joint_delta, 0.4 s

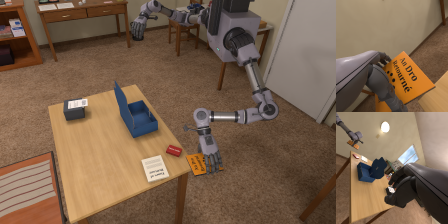R joints 20 68 114 114 -64 -44, 492 -331 1107, 29 35 -89, 34 83 44, 30, tips 15 24 125, 22 69 126, 5 69 125, -13 70 121, -33 70 109. L joints -21 50 114 3 -101 107, 311 586 841, -2 14 -99, 4 -99 -14, 96, tips 15 21 118, 27 -114 118, 5 -113 122, -17 -113 119, -41 -106 101. Torso joints 422. Base. Camera 637 1200 1702, -17 -75 -64, -98 21 2

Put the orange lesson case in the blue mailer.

R500500500500500500499t500501500i500499500m500500500r500499500l500499500 L522390538346557302500t498478506i501508503m500511502r500511503l500500500
